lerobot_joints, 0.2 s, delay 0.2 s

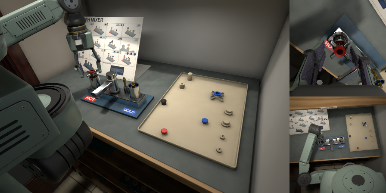R joints -105 106 65 115 64 105 110, 505 269 124, 0 0 -100, 80 -60 0, 58. Torso joints 581. Base. Camera 190 -288 403, 61 53 -59, 61 -79 -9
{"j1.pos": -105.2, "j2.pos": 106.1, "j3.pos": 64.7, "j4.pos": 115.0, "j5.pos": 63.9, "j6.pos": 105.0, "j7.pos": 110.0, "grip.pos": 49, "t1.pos": 580.9, "forward.pos": 0.0, "left.pos": 0.0, "turn_left.pos": 0.0}

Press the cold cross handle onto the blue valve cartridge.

{"j1.pos": -104.4, "j2.pos": 109.5, "j3.pos": 62.1, "j4.pos": 111.6, "j5.pos": 60.4, "j6.pos": 106.8, "j7.pos": 109.0, "grip.pos": 49, "t1.pos": 582.4, "forward.pos": 0.0, "left.pos": 0.0, "turn_left.pos": 0.0}
